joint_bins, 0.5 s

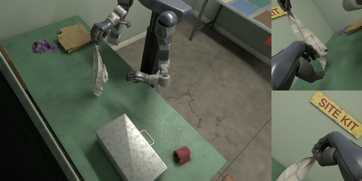R joints -35 58 -14 101 -24 -85 20, 531 103 1280, 65 17 -74, 72 19 67, 0, tips 16 50 120, 23 55 124, 3 56 124, -13 52 122, -28 54 110. L joints 93 14 -48 103 90 -102 -69, 380 261 1001, 35 -50 -79, -46 65 -61, 40, tips 15 -20 124, 21 -74 125, 4 -75 125, -13 -75 121, -27 -77 109. Torso joints 637. Base. Camera 982 871 2041, -44 -40 -80, -76 64 10

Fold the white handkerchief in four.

149 108 140 155 149 127 108 0 128 128 128 128 128 128 128 128 128 128 128 128 128 128 128 130 122 127 136 120 129 132 105 128 128 128 128 128 128 128 128 128 128 128 128 128 128 128 128 128 128 128
